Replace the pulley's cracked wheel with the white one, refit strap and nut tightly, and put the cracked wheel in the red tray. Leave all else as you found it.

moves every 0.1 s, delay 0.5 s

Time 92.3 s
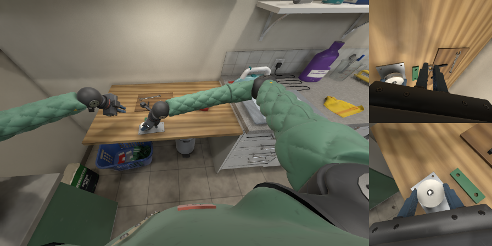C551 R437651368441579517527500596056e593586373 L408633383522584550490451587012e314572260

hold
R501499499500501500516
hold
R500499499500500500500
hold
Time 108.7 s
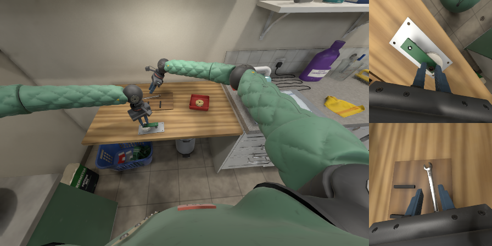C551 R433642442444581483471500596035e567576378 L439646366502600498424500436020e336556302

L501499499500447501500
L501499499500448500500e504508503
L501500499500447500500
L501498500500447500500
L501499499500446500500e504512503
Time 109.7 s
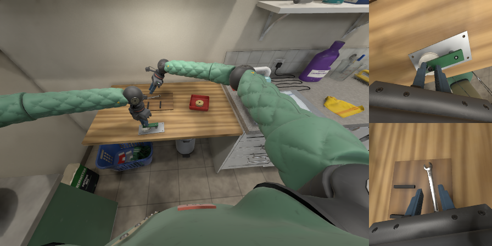C551 R433642442444581483471500596035e567577378 L439647367501600502594500465020e334564299

L501499499500447500500
L501498499500447500500e504509503
L501498499500454501500
L501498499500465501500
L501499499500479500500
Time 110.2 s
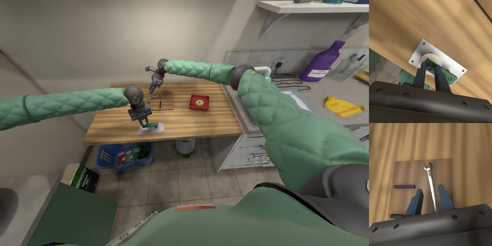C551 R433642442444581483471500596035e567576378 L439647366499600501580500560020e335568299

L501499499500491500500
hold
L501499499500500500480
hold
hold
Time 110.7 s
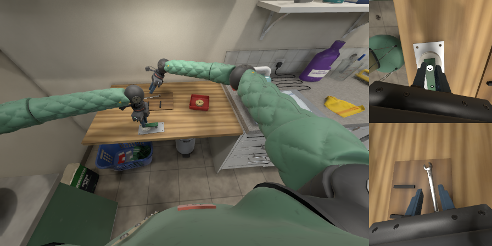C551 R433642442444581483471500596035e567576378 L439646366498600500512500599020e335572299

hold
hold
L502498499500510500500
L502498500500525500500
L502498500500538500500e503495505
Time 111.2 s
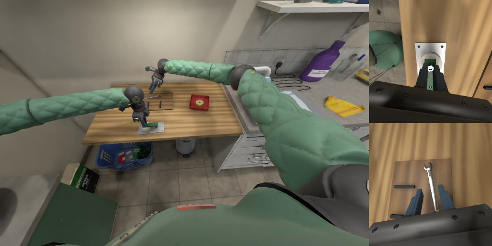C551 R433642442444581483471500596035e567576378 L439647366498600500508500600013e335573298

L502498499500547500500
L502498499500551500500e502493504
L501498499500553500500
L501498499501553500500e503493504
L501498499501553500500
L501498499500553500500
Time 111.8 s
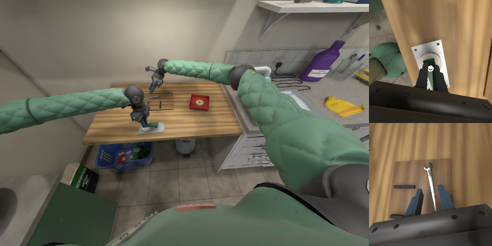C551 R433642442444581483471500596035e567576378 L439647366498600500532501595012e335571299

L502498499500553500500e502493504
L502498499500554500500
L502498499500554500500
L502498499500553500500e502494504
L502498499500552500500
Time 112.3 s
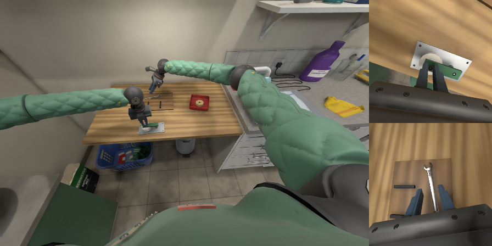C551 R433642442444581483471500596035e567576378 L439647366499600502598500518012e335567299

L502498499500553500500
L501498499500553500500e504496505
L501498499500553500500
L501498499500554500500
L501498499500553500500e505497506
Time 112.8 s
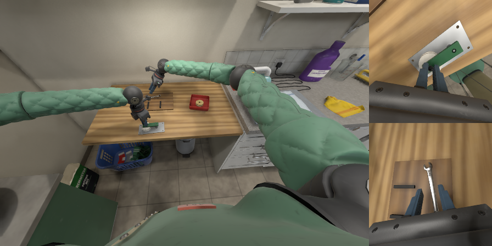C551 R433642442444581483471500596035e567576378 L439647366501600502568500427012e335562300

L501498499500553500500
L501498499500553500500e504494506
L501498499500553500500
L501498499500554500500
L501498499500553500500e505498506
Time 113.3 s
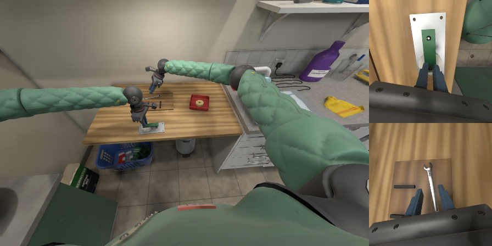C551 R433642442444581483471500596035e567576378 L439647366502600500487500401012e335559301

L501498499500552500500
L501498499500554500500e506497507
L501498499500546500500
L501498499500535500500
L501498499500522500500e504499505
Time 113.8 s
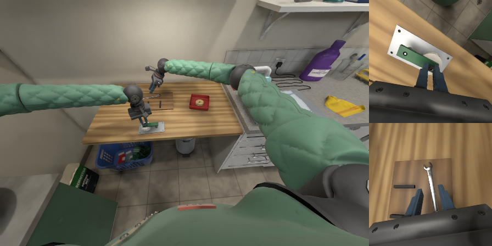C551 R433641442444581483471500596035e567576378 L439646366501600498406500467012e336555302

L501498499500509500500
hold
hold
hold
hold
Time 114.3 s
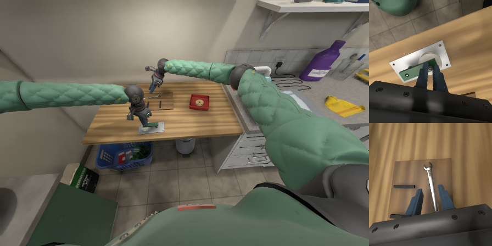C551 R433642442444581483471500596035e567576378 L439646366499600498411500546012e337552304

hold
L500498498
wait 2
L501498499500500500510
L501498499500500500508
hold
L501498499
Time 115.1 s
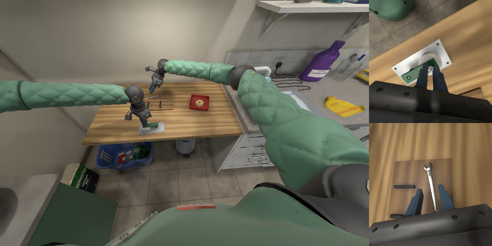C551 R433642442444581483471500596035e567576378 L439647366499600498418500557012e337552304

hold
L501498500500491500500
L501499499500476500500
L501499499500462500500
L502498499500452500500e502507502
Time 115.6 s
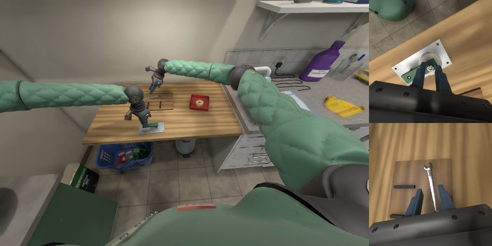C551 R433642442444581483471500596035e567576378 L439647366499600498418500557022e337552304

L502498499500448500500
L502499499500446500500
L501499499500446500500e500510500
L501498500500447500500
L501498500500447500500
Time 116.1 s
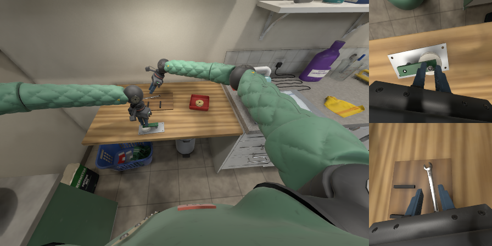C551 R433642442444581483471500596035e567576378 L439647366500600498404501528020e337553303

L501498499500447500500e502509501
L501499499500447500500
L502499500500447500500
L502500499499446500500e502510502
L501498500500447500500
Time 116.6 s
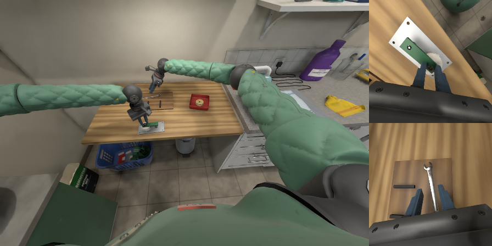C551 R433641442444581483471500596035e567576378 L439646366502600499424501435020e336555302

L501498500500447501500
L501499499500448501500e503509503
L501499499500447500500
L501498499500448500500
L501498499500447500500e504510503
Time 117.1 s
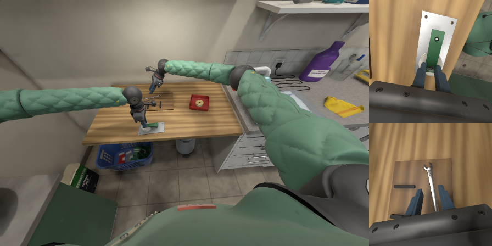C551 R433642442444581483471500596035e567576378 L439647366502600501523500403020e335560300

L501499499500447500500
L501499499500448500500
L501499499500447501500e503510503
L501498499500447501500
L501498499500447500500
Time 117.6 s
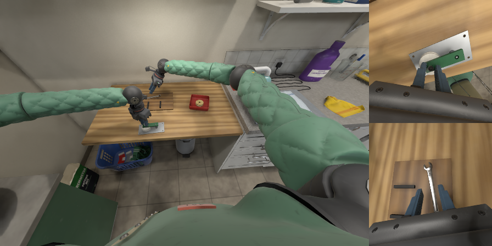C551 R433642442444581483471500596035e567576378 L439647366501600502594500465020e334564299

L501499499500447500500e503510502
L501499499500447500500
L501499499500455500500
L501499499500465500500
L501498499500479501500
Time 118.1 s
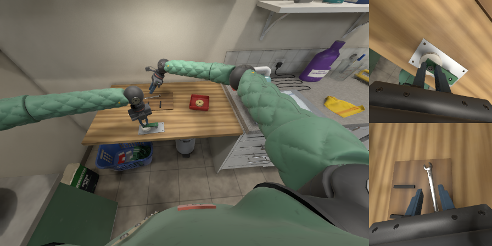C551 R433642442444581483471500596035e567576378 L439647366499600502586500551020e335568299

L501498499500491501500
L502498499500498500500
L501499499500500500480
L501499499
hold
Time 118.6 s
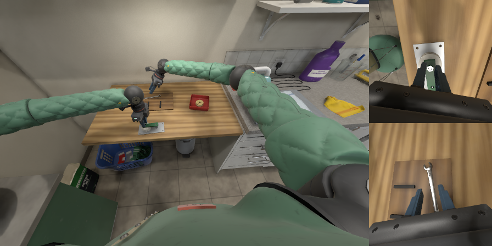C551 R433642442444581483471500596035e567576378 L438647366498600500512500599020e335573298

hold
hold
L501498499500510500500
L501498499500525500500e504497505
L501498500500538500500
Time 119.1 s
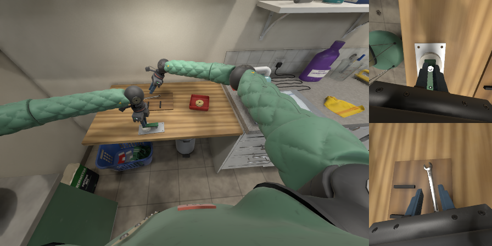C551 R433642442444581483471500596035e567576378 L438647366498600500508500600013e335573298

L502498500500547500500e502491505
L502498499500552500500
L501498499500552500500
L501498499500553500500e503495504
L501498499500553500500
L501498499500553500500e501493503
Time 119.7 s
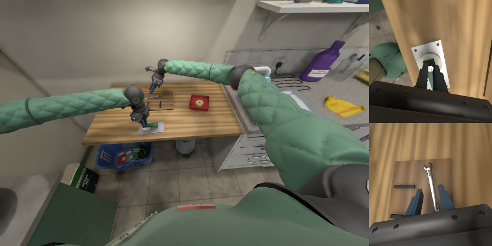C551 R433642442444581483471500596035e567576378 L439647366498600500532500595012e335572299

L501498499500552500500
L501498499500553500500e503492505
L501498499501553500500
L501498499501554500500
L501498499500554500500
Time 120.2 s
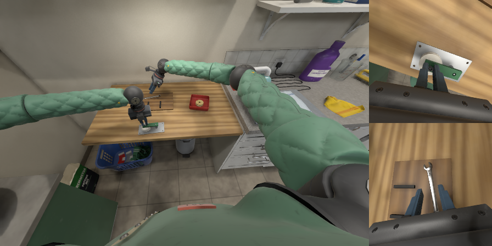C551 R433642442444581483471500596035e567576378 L439647366499600502599500517012e334567299

L501498499500553500500e505495506
L501498499500552500500
L501498499500553500500e506495507
L501498499501553500500
L501498499501553500500
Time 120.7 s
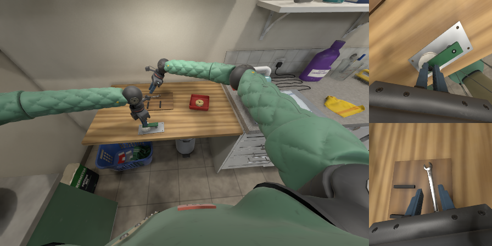C551 R433642442444581483471500596035e567576378 L439647366502600502569500427012e334562299

L501498499500553500500e504496506
L501498500500554500500
L501498500500554500500e507496508
L501498500501552500500
L501499499501553500500
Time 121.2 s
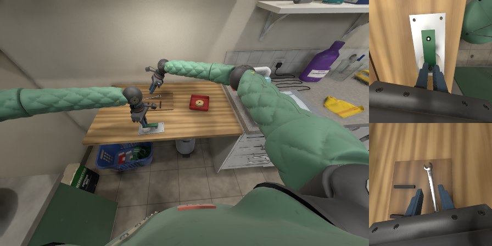C551 R433642442444581483471500596035e567577378 L439648366502600500477500403012e335559301

L501498498500553500500e506497507
L501499498500553500500
L501498498500546500500
L502498498500536500500
L502498499500522500500
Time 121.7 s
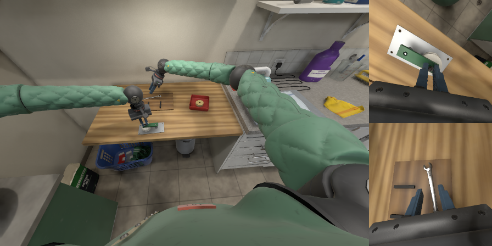C551 R433642442443581483471500596035e567577378 L439648366501600498406500466012e336556302

hold
hold
L501498499500500500510
L501498499500500500508
hold
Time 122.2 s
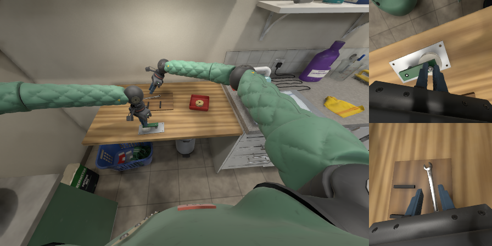C551 R433642442444581483471500596035e567576378 L439647366499600498414500550012e337553303

L501499499500490500500e503501504
L501499499500475500500
L501499499500462500500
L502499499500453500500
L502499499500448500500e502508502
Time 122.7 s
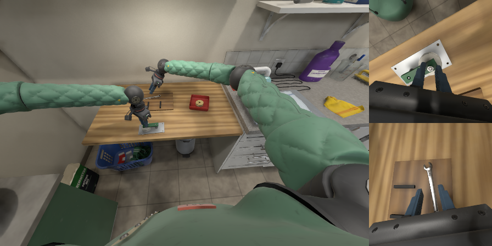C551 R433642442444581483471500596035e567576378 L439647366499600498418500557022e337553303

L501498499499447500500
L501498499499448500500
L501499499500448500500
L501499500500447501500e501509501
L501499500500447501500
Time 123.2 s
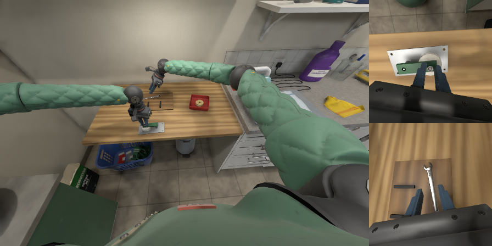C551 R433642442444581483471500596035e567576378 L439647366500600498400501509020e337554303

L502499500500447500500e501508501
L501500499500447500500
L501498500500446500500
L501498499500447500500e503509502
L501499499500448501500
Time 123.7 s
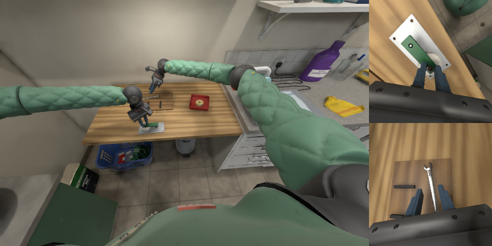C551 R433642442444581483471500596035e567576378 L439647366502600499438500422020e335557301

L501499499500447501500
L502499499500447500500e504511503
L501498499500446500500
L501498499500447500500
L501499499500448501500e502511502
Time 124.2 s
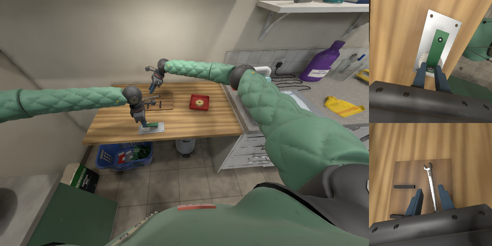C551 R433642442444581483471500596035e567576378 L439647366502600501531500405020e335560300

L501499499500447501500
L501499499500447500500e504510503
L501499499500447500500
L501499499500448501500
L501499499500447501500e504511503
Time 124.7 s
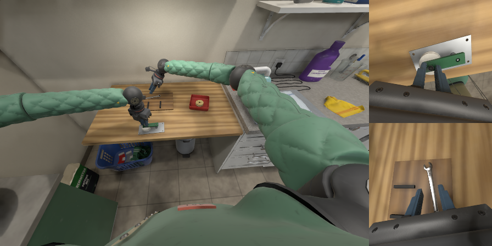C551 R433642442444581483471500596035e567576378 L439647366501600502597500475020e334565299

L501498499500447500500
L501499499500454500500
L501499499500464500500
L501498499500478500500
L501498499500491500500
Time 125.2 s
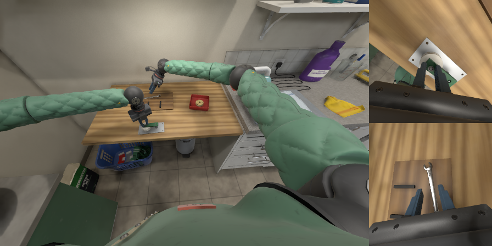C551 R433642442444581483471500596035e567576378 L439647366498600501574500567020e335569299

hold
L502499500500500501480
hold
hold
hold
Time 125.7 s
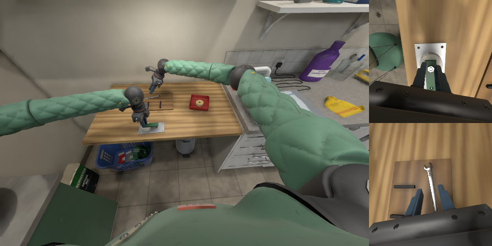C551 R433642442444581483471500596035e567576378 L438647366498600500510500599020e335574298

hold
L501498499500510500500e501496503
L501498499500525500500
L501498499500539500500
L501498499500548500500
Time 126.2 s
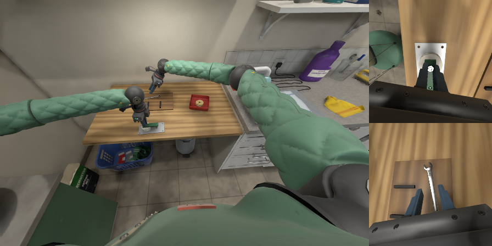C551 R433642442444581483471500596035e567576378 L439647366498600500508501600012e335574299

L501498499500551500500e502493504
L501498499500552500500
L501498499500553500500e502492504
L501498499500552500500
L501498499500554500500
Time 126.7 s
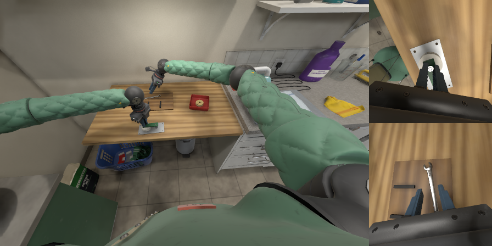C551 R433642442444581483471500596035e567576378 L439648366498600500549501587012e335572299

L501498499500552500500e501494503
L502498499500553500500
L502498499500554500500e502494504
L502498499500553500500
L501498499500552500500e502493504
